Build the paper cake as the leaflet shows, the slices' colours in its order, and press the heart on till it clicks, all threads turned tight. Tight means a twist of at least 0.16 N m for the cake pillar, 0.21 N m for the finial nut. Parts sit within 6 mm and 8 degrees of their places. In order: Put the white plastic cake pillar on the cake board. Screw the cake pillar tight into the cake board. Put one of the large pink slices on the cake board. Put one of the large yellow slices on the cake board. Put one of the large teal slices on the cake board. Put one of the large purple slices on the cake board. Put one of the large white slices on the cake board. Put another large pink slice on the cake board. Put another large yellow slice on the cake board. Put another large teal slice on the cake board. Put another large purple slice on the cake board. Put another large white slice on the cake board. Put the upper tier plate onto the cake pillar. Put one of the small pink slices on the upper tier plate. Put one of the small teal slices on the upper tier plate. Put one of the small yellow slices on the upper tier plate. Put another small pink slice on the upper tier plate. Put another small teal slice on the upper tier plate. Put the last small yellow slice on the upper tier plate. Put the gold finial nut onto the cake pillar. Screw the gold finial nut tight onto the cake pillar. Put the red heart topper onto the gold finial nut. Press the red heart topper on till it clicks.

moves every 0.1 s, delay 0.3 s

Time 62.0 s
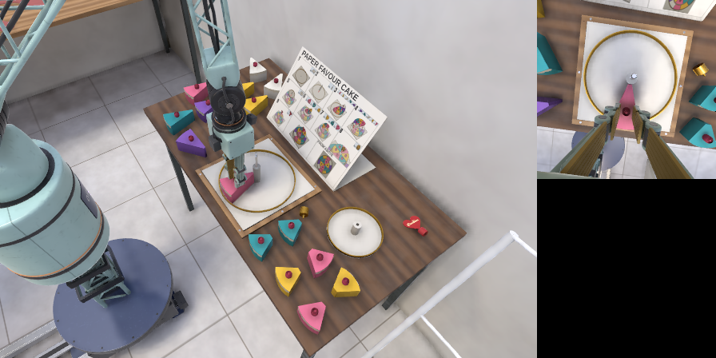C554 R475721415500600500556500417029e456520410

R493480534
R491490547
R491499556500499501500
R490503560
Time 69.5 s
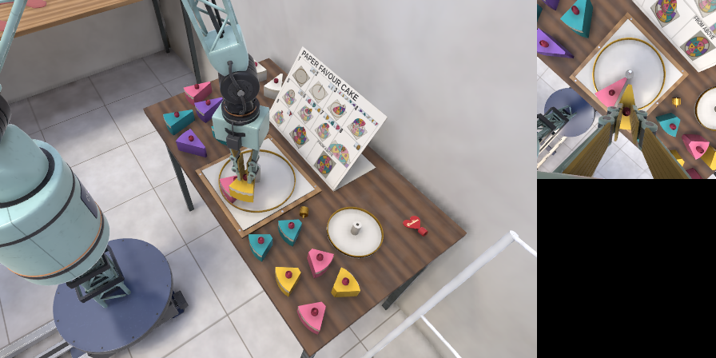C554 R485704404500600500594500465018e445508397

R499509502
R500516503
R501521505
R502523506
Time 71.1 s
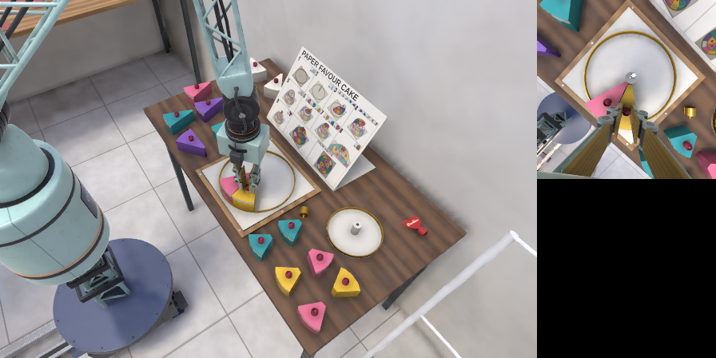C554 R485722407500600501594500465029e459522402

R499492501
R498484503
R492476510500501500500
R486475518500503500509
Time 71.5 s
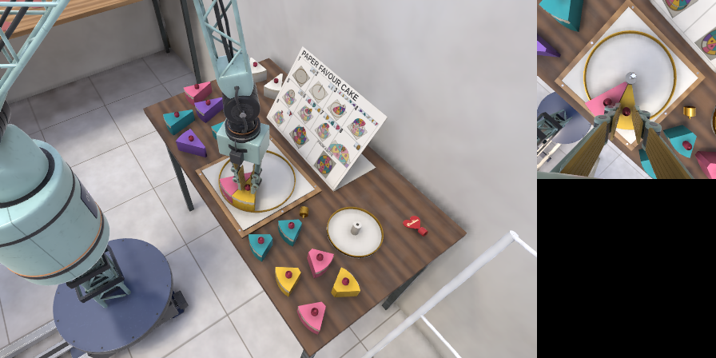C554 R485721407500600500594500465029e458521402

R476481530500505500500
R468492540500506500500
R466501548500507501500
R468504552500508501500
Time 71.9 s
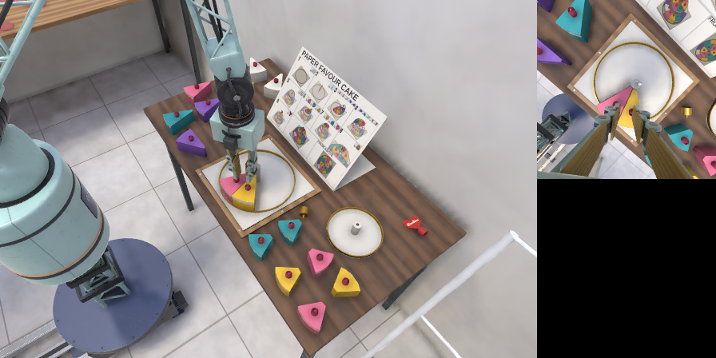C554 R479711415501600501592499461032e449513407

R472505554500508501500
R478506556501508501500
R485506558501508502500
R490506560502509502500
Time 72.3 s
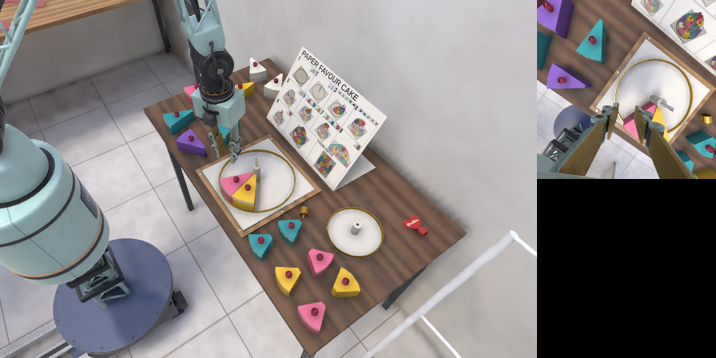C554 R466712436502600499587498451038e441512426

R495506562502508501500
R501506560502507501500
R503505553502506501500
R503504542502505501500
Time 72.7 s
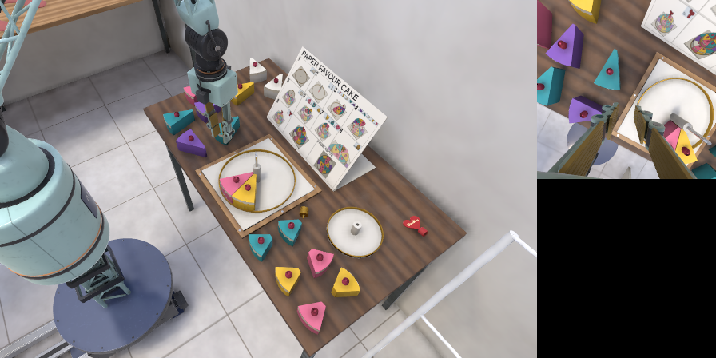C554 R461714461501600498581498441038e435516445

R501502528502503500500
R501502518503502500500
R501501508
hold
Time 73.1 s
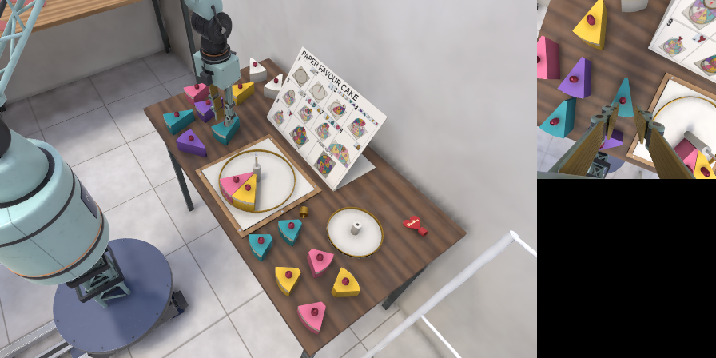C554 R462716479500600498576498435038e432520456

R500501500501500500500
R500500500
hold
hold
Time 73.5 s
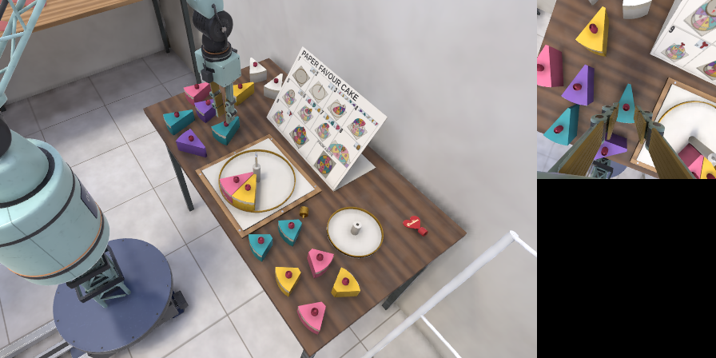C554 R462716481500600500575500434038e432520456

hold
R500506501
R500513501
R500519501
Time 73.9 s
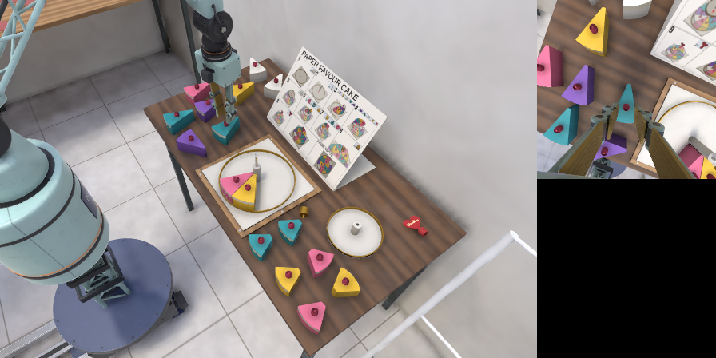C554 R462716481500600500576500435038e432520456

R500519500
R500515499
R500508500
R500503500
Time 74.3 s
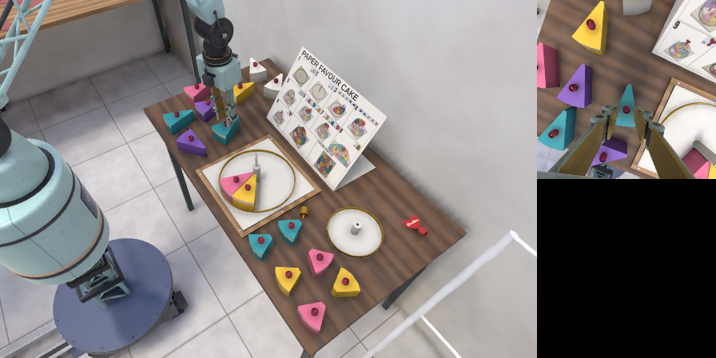C554 R462723481500600500576500434038e436525459

hold
hold
R500500500500500500477
R500500500
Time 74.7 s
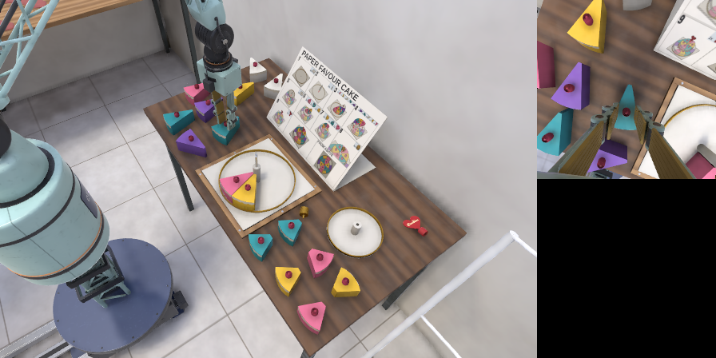C554 R463725481500600500576500434038e437527460

hold
hold
hold
R500500500500500500494
hold
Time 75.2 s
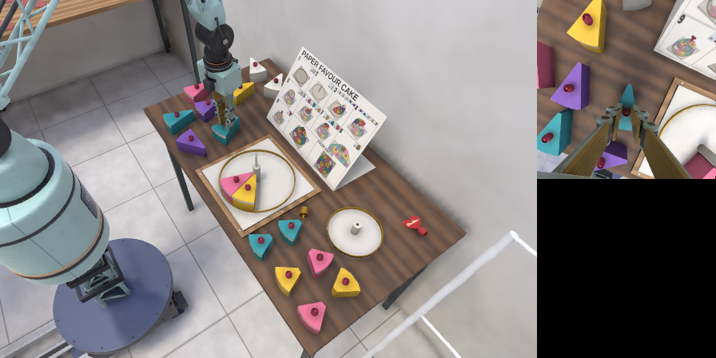C554 R462725481500600500576500434018e437527460

hold
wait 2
R500493498
R501484495500499500500
R502474487500496500500
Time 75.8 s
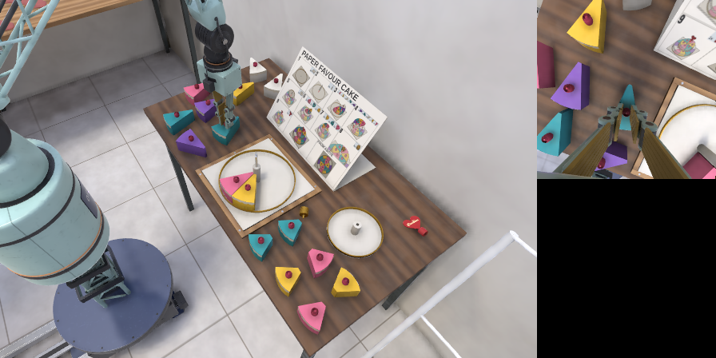C554 R463725481500600500576500434018e437527460

R505468477500492500500
R507468463500488501500
R510472452499485501500
R512476446499483501500
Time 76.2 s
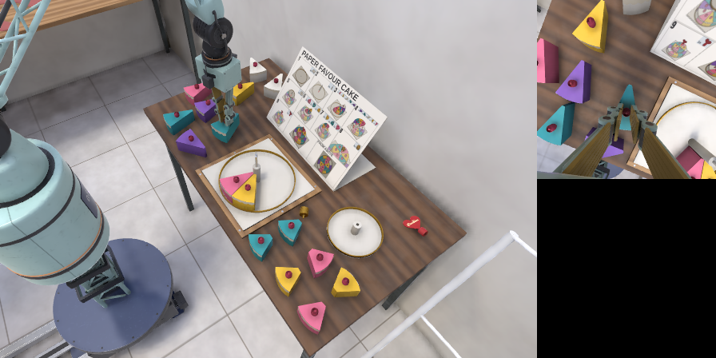C554 R463716476501600500580500439018e434519453

R512478444498482500500
R512478443498481500500
R512478443498481500500
R514478443498482500500
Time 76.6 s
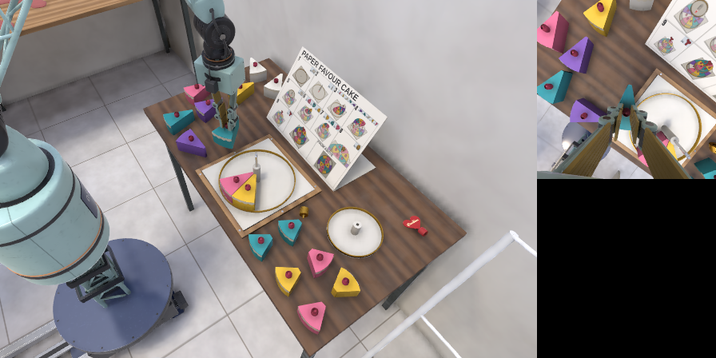C554 R468704454500600502592501461018e434508433

R516479446497482500500
R521480450497482500500
R527480453497482500500
R533481456497483500500
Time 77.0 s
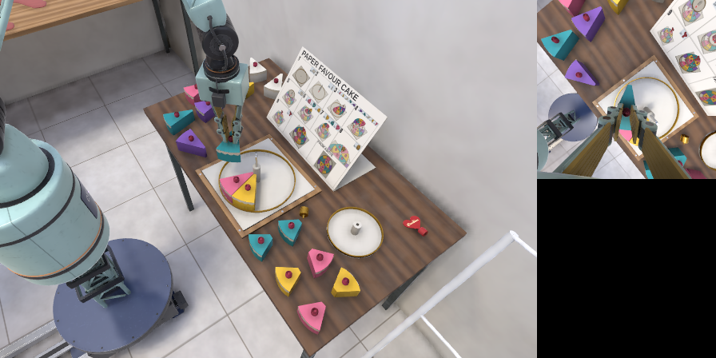C554 R474695431500600503599500487018e432501414

R535484461498484500500
R535493468498486499500
R532504475498488499500
R526519483498491499500
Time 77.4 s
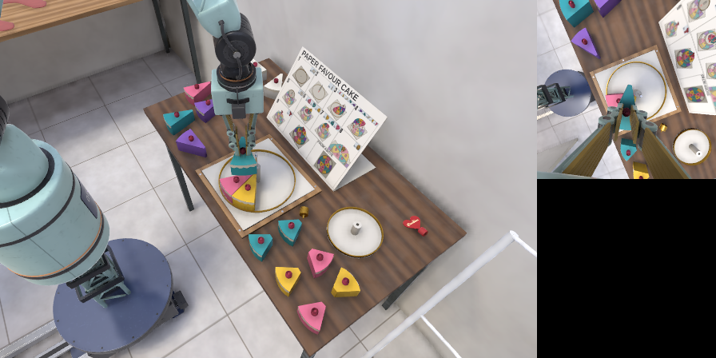C554 R486687412499600502599501513018e432498400

R519529489498494499500
R511534495
R505532499
R501525500
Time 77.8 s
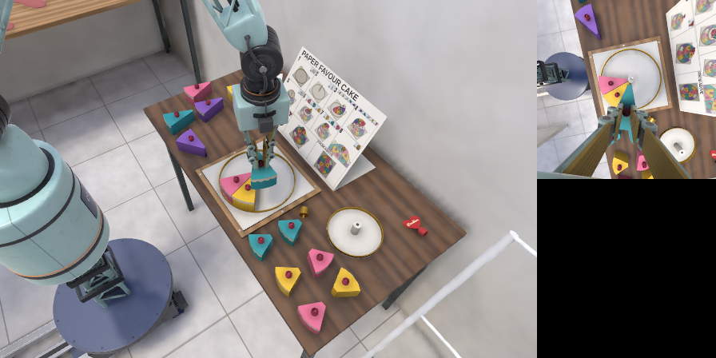C554 R497693404498600501596502526018e442505395

R500516500
R500507500
hold
hold
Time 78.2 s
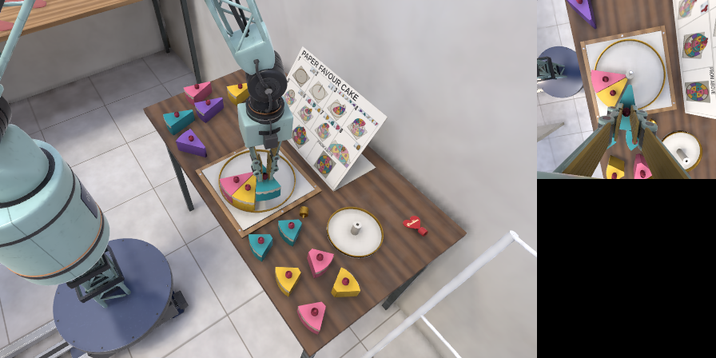C554 R498703404499600500596501527018e450512397

hold
R500504501
R499509502
R499517504500500499500
R498521505
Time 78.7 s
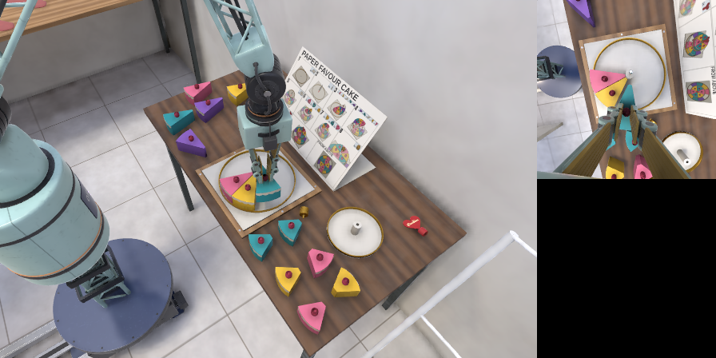C554 R498705404500600500596500527018e451512397

R497523506
R496522506
R497518505
R498515503
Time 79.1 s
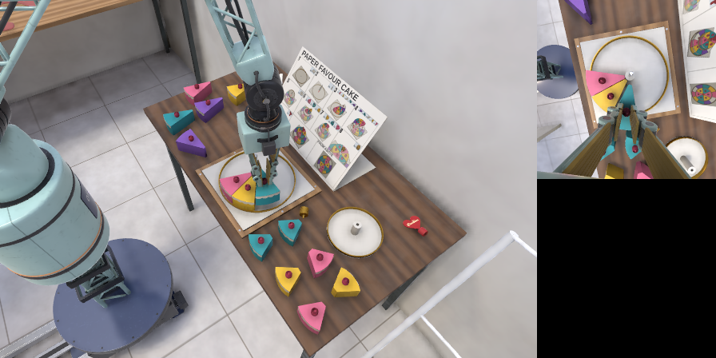C554 R497713406500600500596500527018e456518399

R500512501
R500510500
R500507500
R500504500500500500511
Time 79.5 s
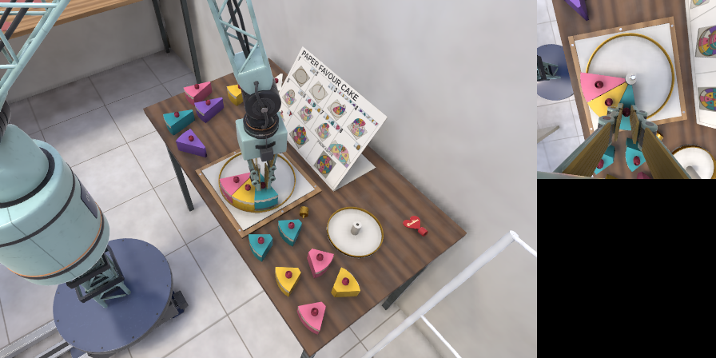C554 R497720407500600500596500527018e460523401

hold
hold
hold
hold
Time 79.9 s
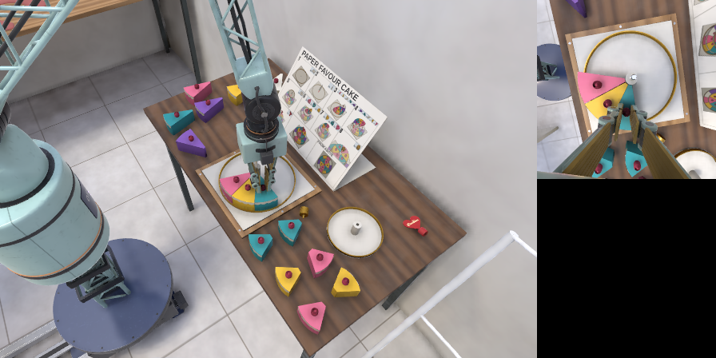C554 R497722407500600500596500527019e462525401

hold
R500492500
R500481500
R499464500
R498454503500501500509
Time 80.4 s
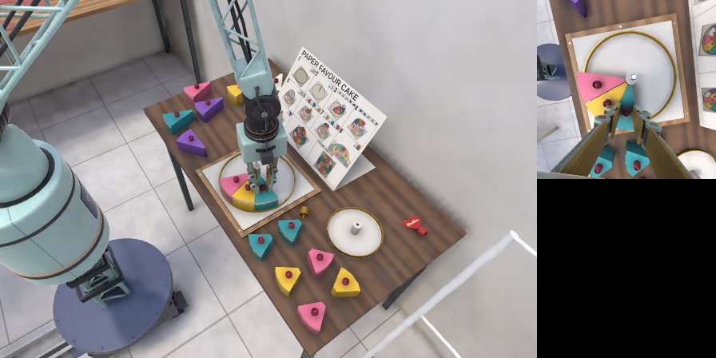C554 R497722407500600500596500527029e461524401

R494453511500504501500
R489462522500507501500
R482477536500511501500
R475488547500515501500
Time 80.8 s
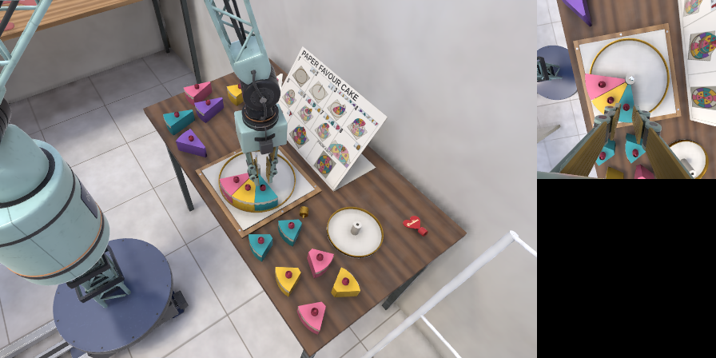C554 R496706408501600500597499526034e448511400

R472496553500518501500
R471499556500519501500
R470501557501519501500
R469502557502519501500
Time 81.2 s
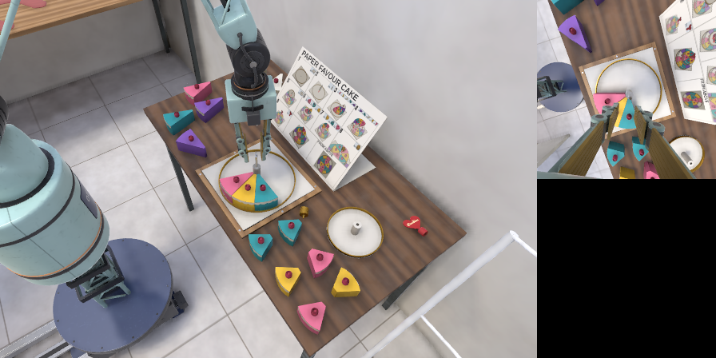C554 R488697424501600499600499507038e438505412

R469504556502519501500
R470506557502518502500
R470508557502518502500
R470510556502519501500
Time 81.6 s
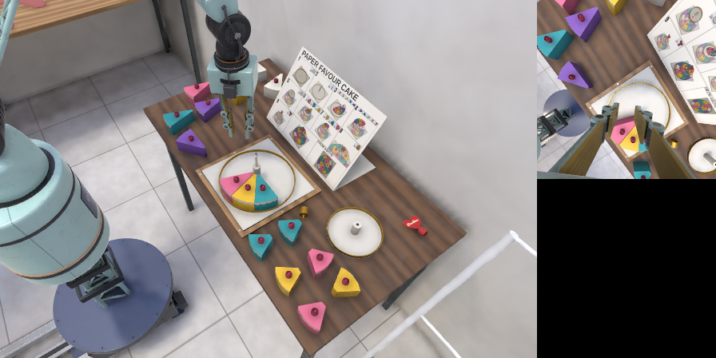C554 R475697447502600498598498479038e430505429

R470512556502519501500
R470515556502518501500
R470516556503518501500
R470517555503518501500
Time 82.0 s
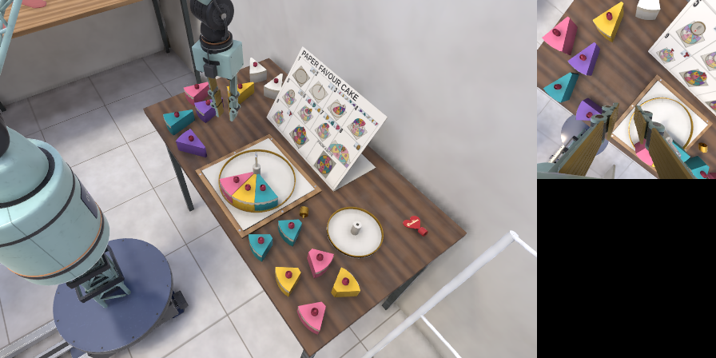C554 R463700471501600498588498453038e424508447

R472518551503517501500
R475519547502515501500
R480519537502512501500
R485517528503509501500
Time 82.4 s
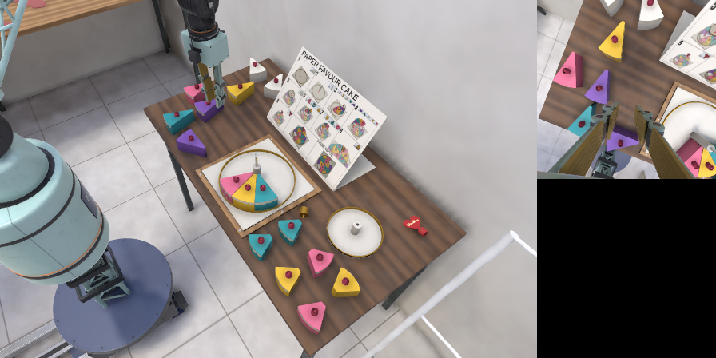C554 R451707494501600498572498431038e417515464

R491514517503505501500
R495510509502502501500
R498506503502501501500
hold
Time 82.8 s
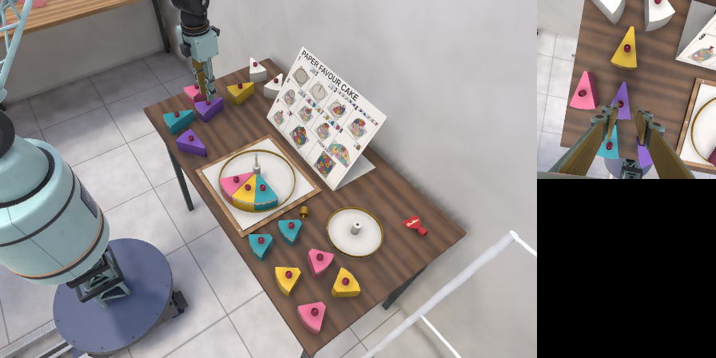C554 R444714508501600498560498420038e415521475

hold
hold
R500506501
R499513501
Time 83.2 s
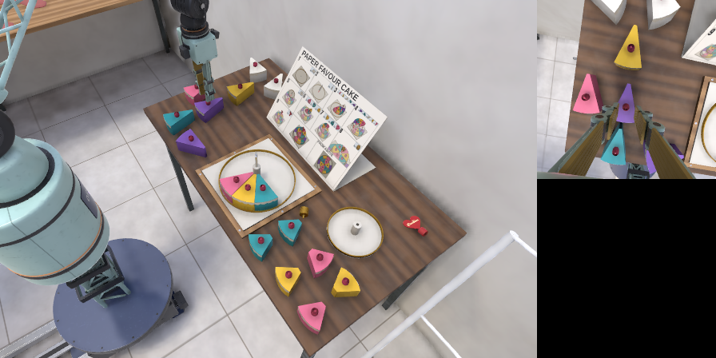C554 R443716510500600500559500419038e415522475

R499519501
R500520501
R500514501
R500508500
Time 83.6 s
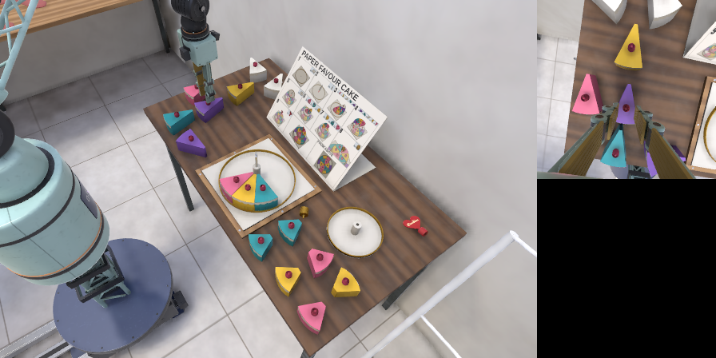C554 R443720510500600500559500419038e417525478

R500502500
R500501500
hold
R500500500500500500477
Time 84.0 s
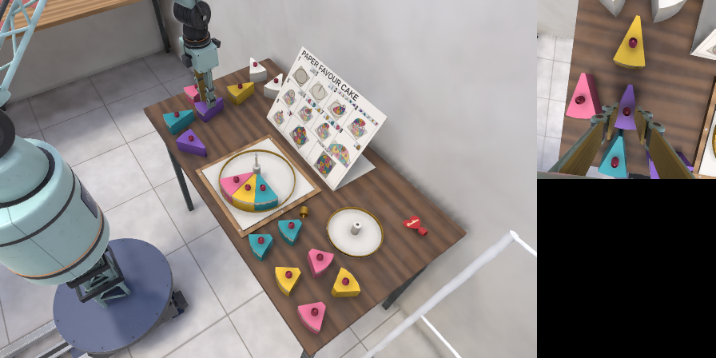C554 R443725510500600500559500419038e419529480

hold
hold
hold
hold
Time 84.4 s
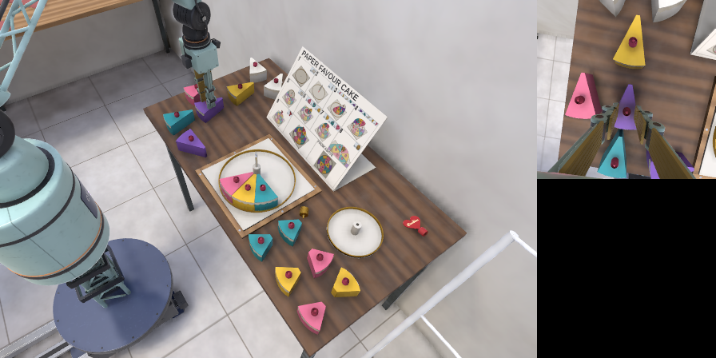C554 R443725510500600500559500419038e419529480

R500500500500500500494
hold
hold
hold
